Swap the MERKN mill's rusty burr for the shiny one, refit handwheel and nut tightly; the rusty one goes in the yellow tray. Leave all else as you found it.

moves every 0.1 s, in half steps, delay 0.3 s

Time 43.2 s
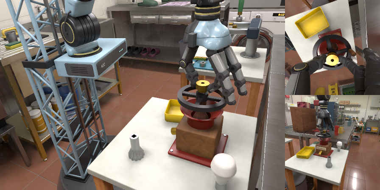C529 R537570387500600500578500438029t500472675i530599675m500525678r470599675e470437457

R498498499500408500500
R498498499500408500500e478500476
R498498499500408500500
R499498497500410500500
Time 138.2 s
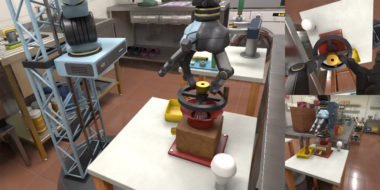C529 R537570387500600500430500571042t500466676i530625657m500532678r470623658e451441435

R500500500500522500500t500503499m500496499r500501499
R500500500500538500500t500508497i500496504m500488496r500498501
R499500502500562500500t500512495i500493506m500481493r500494505
R500500500500584500500t500514495i500493506m500479492r500492507
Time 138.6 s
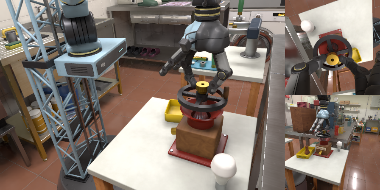C529 R537570387500600500435500576034t500471677i530625657m500528678r470623658e452441436

R500498500500594500500i500492506m500479493r500493505
R500498500500596500500i500492506r500494504
R500498500500596500500i500492506r500495503
R500498500500596500500i500492505r500493504
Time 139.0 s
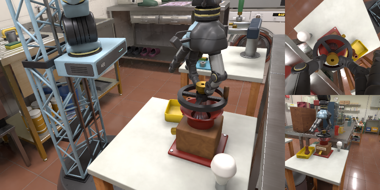C529 R537571386500600500478500598031t500472676i530618662m500526677r470615666e455439440

R500498500500594500500i500492505r500493505
R500498500500594500500i500493504r500492504
R500498500500592500500i500492504r500495503
R500498500500592500500r500500499
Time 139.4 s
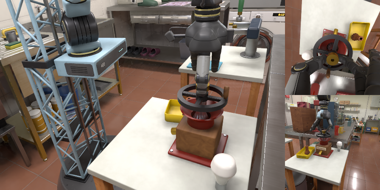C529 R537571387500600500546500589031t500472675i530608670m500527678r470607670e460438445

R500498500500592500500i500494503r500498501
R500498500500592500500i500494503r500497501
R500498500500590500500r500495502
R500498500500590500500
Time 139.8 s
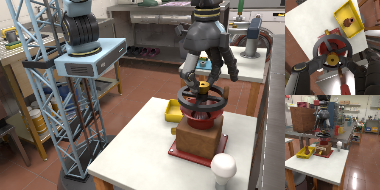C529 R537571387500600500592500540031t500472676i530600674m500526678r470602673e463437449

R500498500500592500500r500496502
R500498500500592500500
R500498500500592500500
R500498500500592500500
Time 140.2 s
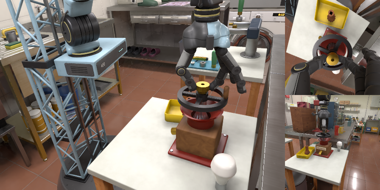C529 R537571387500600500597500475031t500472676i530595676m500526678r470597675e467437453

R500498500500592500500e513500513
R500498500500592500500
R500498500500590500500
R500498500500590500500
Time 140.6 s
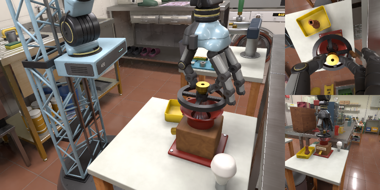C529 R537571387500600500560500420031t500472676i530595676m500526678r470595677e470437457

R498498499500592500500
R498498499500592500500
R498498499500592500500
R500498500500592500500
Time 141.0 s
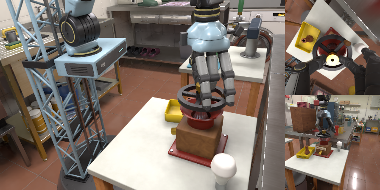C529 R537571387500600500498500400031t500472676i530595676m500526678r470595677e474437460

R500498500502592501500
R500498500500592500500
R500498500500592500500
R498498499500594500500
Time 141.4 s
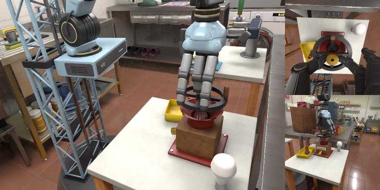C529 R537571387500600500436500423031t500472676i530595676m500526678r470595677e478438464

R500498500501594498500
R500498500500594500500
R500498500500596500500
R500498500500596500500
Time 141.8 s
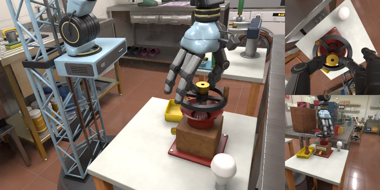C529 R537571386500600500402500480031t500472676i530595676m500526678r470595677e483439468

R500498500500594500500e519508518
R500498500500568500500
R500498500500530500500
hold
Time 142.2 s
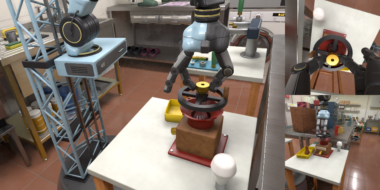C529 R537571386500600500412500548031t500472676i530595676m500526678r470595677e488441473

hold
hold
hold
hold
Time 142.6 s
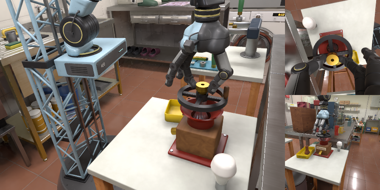C529 R537571386500600500425500566031t500472676i530595676m500526678r470595677e489441473

R500496500
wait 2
Rt500509498m500486496
R500496500500496500500t500502499m500497499
R500496500500494500500t500499500m500501500
R500498500500490500500
R500498500500478500500t500499500
R500498500500464500500m500500499
R498500499500440500500t500496500m500503500
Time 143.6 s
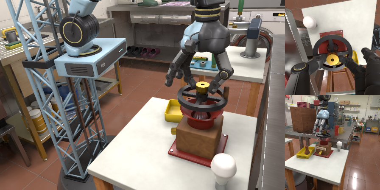C529 R537571386500600500423500563035t500470676i530595676m500528678r470595677e489441473

R498500499500418500500m500504500
R500500500500406500500i500508496r500509496
R502498501498404499500t500498500i500517491r500517491
R499500502500404500500i500523486r500517490
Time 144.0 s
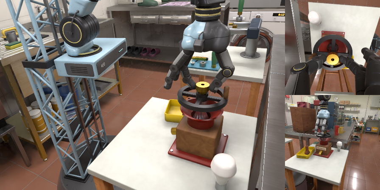C529 R537571386500600500406500534038t500468676i530595676m500530678r470595677e485440470

R499500502500404500500t500499500i500519487r500514491
R500500500501406498500r500512491
R500498500501406498500i500508493r500511491
R498498499500408500500r500506495
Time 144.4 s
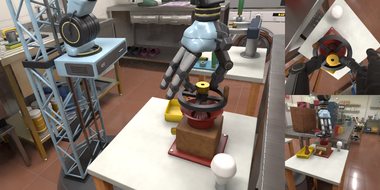C529 R537571386499600500406499465043t500466676i530614666m500532678r470610668e480438466

R500500500500408500500r500505496
R500500500500410500500r500505496
R500500500500410500500i500501499r500504496
R500498500500408500500
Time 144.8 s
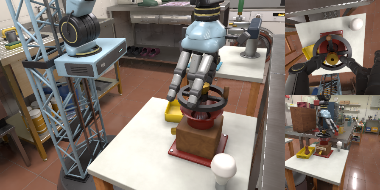C529 R537570386500600500449500414043t500466676i530623658m500532678r470620661e476438462

R500496500500408500500
R500496500500410500500r500501499
R499496502500410500500
R499496502500408500500
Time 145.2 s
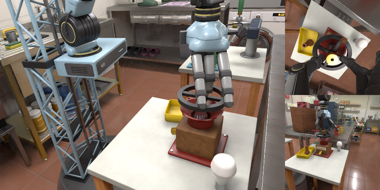C529 R537570386500600500514500401043t500466676i530624657m500532678r470624657e472437459

R500498500500408500500
R500500500500410500500
R500502500500410500500
R500500500500408500500
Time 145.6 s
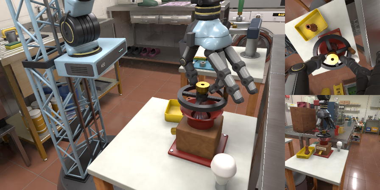C529 R537569387500600500572500431043t500466676i530625657m500532678r470625657e469437456

R500500500500408500500
R500502500500410500500e478502476
R500504500500410500500
R498502499500408500500
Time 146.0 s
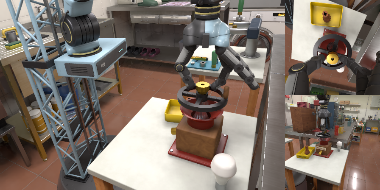C529 R537570387500600500600500491043t500466676i530625657m500532678r470625657e465437452

R500502500500408500500
R500502500500410500500
R498502499500410500500
R498500499500408500500
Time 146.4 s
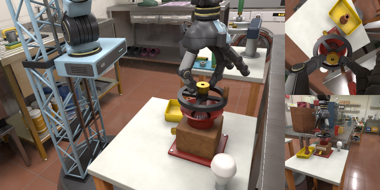C529 R537570387500600500584500554043t500466676i530625657m500532678r470625657e461438447

R500500500500406500500
R500500500500406500500
R500500500500406500500
R500500500500404500500
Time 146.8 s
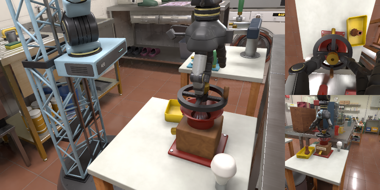C529 R537570387500600500532500595043t500466676i530625657m500532678r470625657e457438443

R500500500500404500500
R501500498500406500500
R500500500500430500500
R500500500500466500500
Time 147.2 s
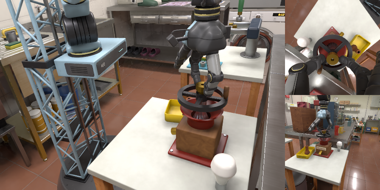C529 R537570387500600500463500593043t500466676i530625657m500532678r470625657e453440438

hold
hold
hold
hold
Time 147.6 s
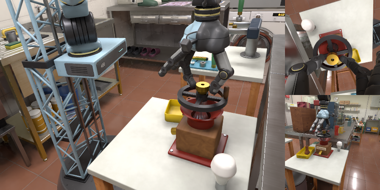C529 R537570386500600500429500570043t500466676i530625657m500532678r470625657e451441435

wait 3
R499502502500502500500t500502500m500498500
R499502502500504500500t500505500m500495500
R499502502500506500500
R500500500500510500500t500505500m500495500
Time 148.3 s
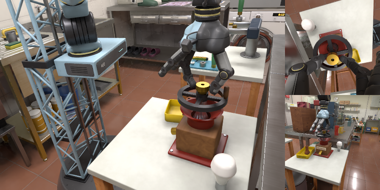C529 R537571386500600500430500571043t500466676i530625657m500532678r470625657e451441435

R500500500500522500500t500505500m500495500
R500498500500536500500t500501500m500499500
R502498501500560500500t500505498i500497503m500492497r500497503
R500500500500582500500t500510496i500493506m500485494r500493506
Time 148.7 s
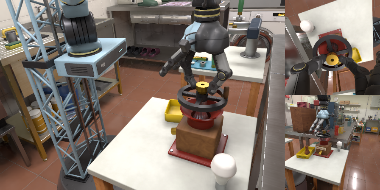C529 R537571387500600500437500577033t500471676i530625657m500527678r470625657e452441436

R500500500500594500500t500513496i500493506m500480493r500493506
R500498500500596500500t500512496i500492506m500482494r500492506
R500498500500596500500t500512496i500492506m500481494r500492506
R500498500500596500500i500492506r500492506
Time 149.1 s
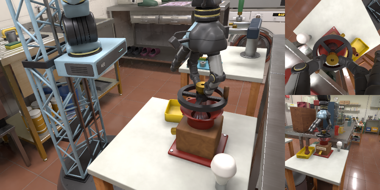C529 R537571387500600500485500599029t500473675i530619661m500525677r470620661e455439440

R500498500500594500500t500512496i500492505r500492505
R500498500500592500500i500492505r500492505
R500498500500592500500i500492505r500492505
R500498500500592500500i500492505r500492505
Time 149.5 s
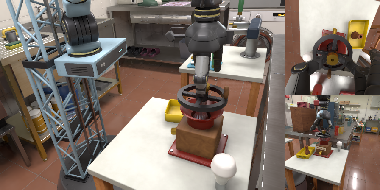C529 R537571387500600500552500585029t500473675i530610668m500525677r470611668e460438445

R500498500499592502500i500492504r500492505
R500498500500592500500
R500498500500592500500
R499500502500474500500i500496501r500499500
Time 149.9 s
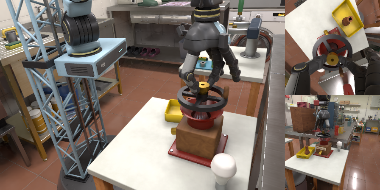C529 R537571387500600500594500535029t500473675i530601674m500525677r470601674e464437449

hold
hold
Rr500498500
hold
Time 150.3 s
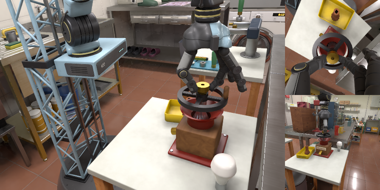C529 R537571385501600500597500523029t500473675i530595676m500525678r470598675e464437450

R499498502500500500500r500497501
hold
hold
hold
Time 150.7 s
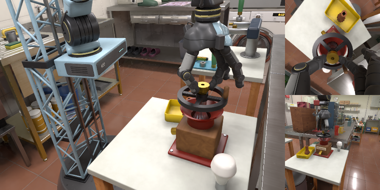C529 R537571385501600500596499528028t500473675i530594676m500525678r470595676e464437450

R500500500500500500500
hold
hold
hold
R498500506501494503500t500510497m500485495
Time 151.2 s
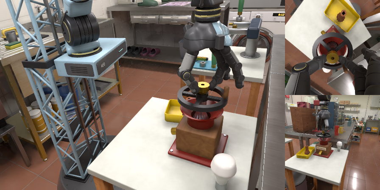C529 R537571385501600499596499527028t500473675i530594676m500524678r470594676e464438450

R497500512502490504500t500504499m500494498
R496500514502488504500t500499500m500499500
R495500518502486501500m500501500
R496502517502478501500t500499500
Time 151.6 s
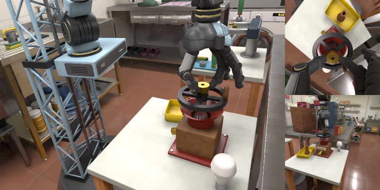C529 R537571385500600500595500530029t500473675i530594676m500525678r470594676e464438450

R496500509500464500500m500499499
R499500502500446500500t500498500i500504498m500502500r500504498
R500500500500430500500t500495500i500511495m500505500r500511494
R500500500502424501500t500494500i500519490r500520489
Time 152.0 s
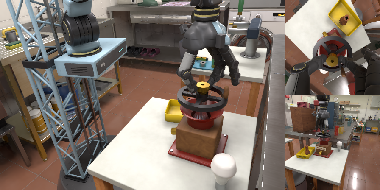C529 R537571388499600500589500545033t500470676i530594676m500526678r470594676e463437450

R500500500502428501500i500517490m500504500r500520488
R500500500500454500500t500499500i500515490r500517488
Ri500512491r500511491
R502500501500498500500i500509493r500507494
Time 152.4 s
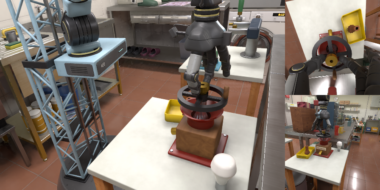C529 R537571388499600501555500583043t500465676i530611668m500531678r470612667e460438446

Ri500506495r500504497
R500500500t500502500i500504497m500499500r500503498
R499500497500502500500t500505500m500495500
R501500496t500508500m500492500
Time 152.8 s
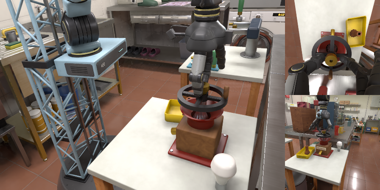C529 R537571388499600500548500588044t500465676i530622659m500532678r470623658e460438446

R501500498500502500500t500510500m500490500
R500500500500502500500t500505499i500498501m500493498r500498501
R502500501500504500500t500514495i500495504m500480492r500495504
R502502501500506500500t500524490i500493506m500465483r500493506
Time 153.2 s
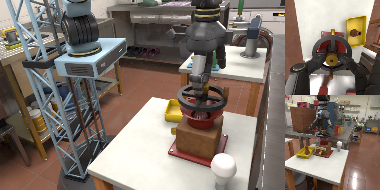C529 R537571387499600500549500587033t500470676i530625657m500526678r470625657e460438446

R500500500500510500500t500526488i500492506m500463481r500492506
R502498501501516498500t500529488i500492506m500460480r500492506
R502498501500528500500i500492506m500460481r500492506
R502498501498536499500i500492505r500492505
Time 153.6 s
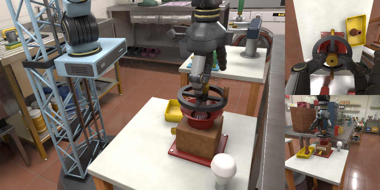C529 R536571387499600500553500585029t500472675i530618662m500524677r470618662e461438446

R503498499498538499500i500492505r500492505
R500498500500536500500i500492505r500492505
R501498498500524500500i500492505r500492505
Ri500492505r500492505
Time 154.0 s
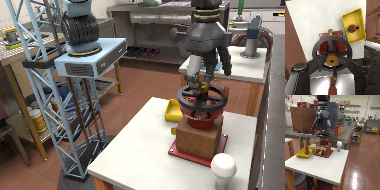C529 R537571387500600500570500571029t500472675i530608669m500524677r470608669e462438447

Ri500493504r500493504
hold
R501498498500504500500
R501498498500512500500
